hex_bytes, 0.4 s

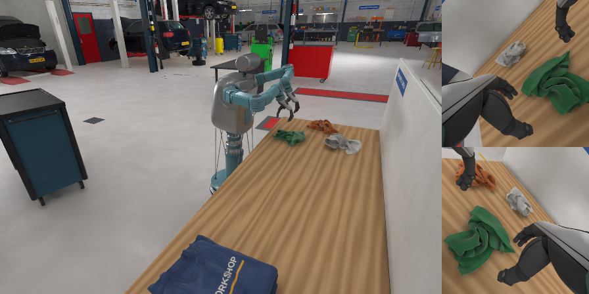R 436 631 1691, -20 98 8, 90 21 -38, 70, tips 15 5 125, 21 89 126, 4 89 125. L 527 633 1874, -19 97 11, -84 -22 49, 70, tips 15 -4 124, 21 -89 126, 4 -89 126. Base. Camera 1623, -1 45 89, 100 3 0

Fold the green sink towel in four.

7588D68727947FF83874E7FF88B8008007718007FF76380081074F85C8DA7F37DE7867FE75C80180088E80B80089C809800800800
